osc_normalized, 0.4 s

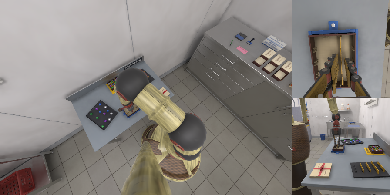R 228 410 43, 0 -1 -100, -65 -76 1, 16. Base. Camera 29 212 999, 35 8 -93, 24 -97 0

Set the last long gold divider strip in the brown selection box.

[-0.001, -0.001, 0.051, 0.000, 0.000, 0.000, 0.70, 0.000, 0.000, 0.000]
